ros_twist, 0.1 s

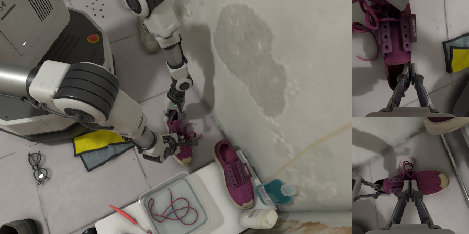R 624 -83 108, 26 53 -81, 48 -80 -37, 3. L 542 5 65, -9 -36 -93, -85 -46 26, 3. Camera 648 -360 947, -8 40 -91, 95 32 5

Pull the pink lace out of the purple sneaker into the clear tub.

right_twist: {linear: {x: 0.000, y: 0.000, z: 0.000}, angular: {x: 0.00, y: 0.00, z: 0.00}}
right_gripper: {position: 0.000}
left_twist: {linear: {x: 0.000, y: 0.000, z: 0.000}, angular: {x: 0.00, y: 0.00, z: 0.00}}
left_gripper: {position: 0.000}
